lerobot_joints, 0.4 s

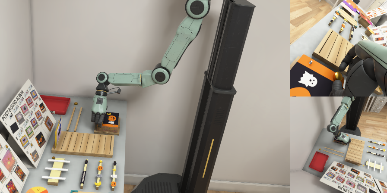R joints 15 12 67 39 -87 -105, 508 16 50, 1 3 -100, 9 99 4, 14, tips 22 33 128, 23 79 130, 8 53 90, -14 48 79. Torso joints 805. Base. Camera 451 1596 1071, -10 -88 -46, -99 5 12
{"j1.pos": 15.0, "j2.pos": 12.0, "j3.pos": 66.5, "j4.pos": 38.6, "j5.pos": -86.6, "j6.pos": -105.0, "grip.pos": 12, "thumb_x.pos": 22.0, "thumb_y.pos": 33.2, "thumb_z.pos": 128.3, "index_x.pos": 23.3, "index_y.pos": 79.2, "index_z.pos": 130.2, "middle_x.pos": 8.3, "middle_y.pos": 52.6, "middle_z.pos": 89.5, "ring_x.pos": -13.6, "ring_y.pos": 48.1, "ring_z.pos": 79.5, "t1.pos": 804.9, "forward.pos": 0.0, "left.pos": 0.0, "turn_left.pos": 0.0}

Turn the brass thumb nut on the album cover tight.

{"j1.pos": 8.6, "j2.pos": 25.3, "j3.pos": 46.4, "j4.pos": 27.8, "j5.pos": -99.0, "j6.pos": -134.6, "grip.pos": 11, "thumb_x.pos": 22.0, "thumb_y.pos": 33.3, "thumb_z.pos": 128.3, "index_x.pos": 23.7, "index_y.pos": 78.5, "index_z.pos": 130.0, "middle_x.pos": 8.3, "middle_y.pos": 52.5, "middle_z.pos": 89.1, "ring_x.pos": -13.7, "ring_y.pos": 48.1, "ring_z.pos": 79.6, "t1.pos": 804.9, "forward.pos": 0.0, "left.pos": 0.0, "turn_left.pos": 0.0}
